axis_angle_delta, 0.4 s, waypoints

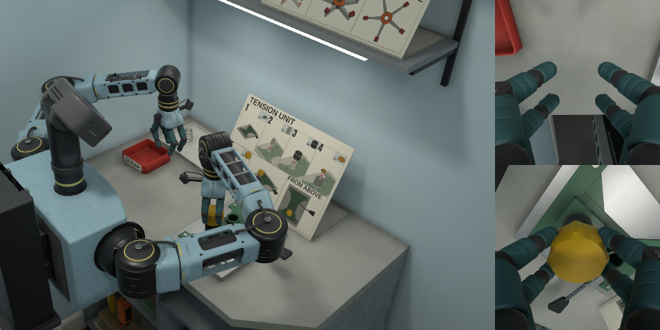R 428 -32 913, 0 0 -100, 70 72 0, 34, tips 19 -25 130, 19 26 130, -19 27 131, -19 -27 131. L 490 259 956, 0 0 -100, 5 -100 0, 38, tips 19 27 131, 19 -27 131, -19 -27 131, -19 27 131. Base. Camera -365 -979 1954, 57 59 -58, 75 -66 6

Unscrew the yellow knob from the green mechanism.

right position: 0.0 -0.1 0.1; rotation: 0.00 0.01 1.00 11.9; gripper: 4.3; thumb: 0.0 -0.6 0.0; index: 0.0 0.5 0.0; middle: 0.0 0.5 0.0; ring: 0.0 -0.6 0.0
left position: 0.0 0.0 0.0; gripper: 3.8; thumb: 0.0 0.0 0.0; index: 0.0 0.1 0.1; middle: 0.0 0.1 0.1; ring: 0.0 -0.1 0.1
base: 0.0 0.0 0.0
